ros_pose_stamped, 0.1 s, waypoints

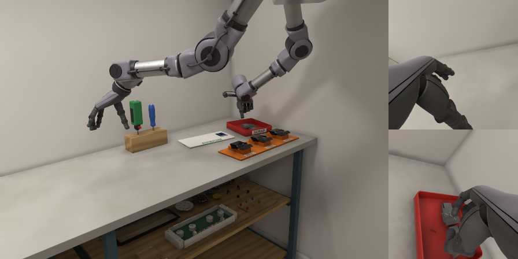R 178 -599 875, -10 -1 -99, -7 -100 2, 15, tips 15 26 109, 23 66 109, 5 44 72, -11 40 64, -27 38 58. L 623 5 996, 0 0 -100, -100 0 0, 96, tips 15 12 123, 26 -105 124, 5 -106 125, -16 -106 122, -40 -102 103. Base. Camera 114 1005 1298, 19 -94 -29, -98 -19 -3
right_pose: {position: {x: 0.1777, y: -0.5987, z: 0.8754}, orientation: {x: 0.998, y: -0.035, z: -0.051, w: 0.009}}
right_gripper: {position: 0.0146}
right_thumb: {thumb_x: 0.0152, thumb_y: 0.0256, thumb_z: 0.1087}
right_index: {index_x: 0.0227, index_y: 0.0662, index_z: 0.1090}
right_middle: {middle_x: 0.0050, middle_y: 0.0441, middle_z: 0.0720}
right_ring: {ring_x: -0.0113, ring_y: 0.0401, ring_z: 0.0643}
right_little: {little_x: -0.0271, little_y: 0.0376, little_z: 0.0580}
left_pose: {position: {x: 0.6229, y: 0.0052, z: 0.9958}, orientation: {x: 0.707, y: -0.707, z: 0.000, w: 0.000}}
left_gripper: {position: 0.0960}
left_thumb: {thumb_x: 0.0150, thumb_y: 0.0120, thumb_z: 0.1231}
left_index: {index_x: 0.0259, index_y: -0.1054, index_z: 0.1244}
left_middle: {middle_x: 0.0050, middle_y: -0.1062, middle_z: 0.1253}
left_ring: {ring_x: -0.0161, ring_y: -0.1063, ring_z: 0.1217}
left_little: {little_x: -0.0397, little_y: -0.1020, little_z: 0.1032}
base: {forward: 0.0000, left: 0.0000, turn_left: 0.000}

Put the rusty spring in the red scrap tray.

right_pose: {position: {x: 0.1777, y: -0.5987, z: 0.9254}, orientation: {x: 0.998, y: -0.035, z: -0.052, w: 0.008}}
right_gripper: {position: 0.0289}
right_thumb: {thumb_x: 0.0152, thumb_y: 0.0141, thumb_z: 0.1106}
right_index: {index_x: 0.0237, index_y: 0.0778, index_z: 0.1110}
right_middle: {middle_x: 0.0050, middle_y: 0.0437, middle_z: 0.0736}
right_ring: {ring_x: -0.0114, ring_y: 0.0402, ring_z: 0.0657}
right_little: {little_x: -0.0271, little_y: 0.0377, little_z: 0.0589}
left_pose: {position: {x: 0.6229, y: 0.0050, z: 0.9958}, orientation: {x: 0.707, y: -0.707, z: 0.000, w: 0.000}}
base: {forward: -0.0001, left: -0.0001, turn_left: 0.000}
